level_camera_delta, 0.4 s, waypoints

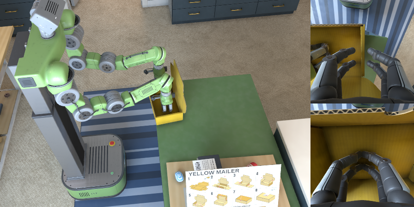R -7 1533 1194, 0 100 0, -20 0 98, 0, tips 19 -5 146, 18 4 146, -18 5 146, -18 -5 146. L -46 1457 1339, 0 100 1, -17 -1 99, 28, tips 19 20 146, 18 -24 146, -18 -24 147, -18 20 146. Base. Camera 2350, -4 78 63, 100 5 0

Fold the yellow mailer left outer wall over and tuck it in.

R498508500500500500500t499516492i500477487m500478488r500521488 L504492498500498500496i500504500m500504500r500501499 B500500500
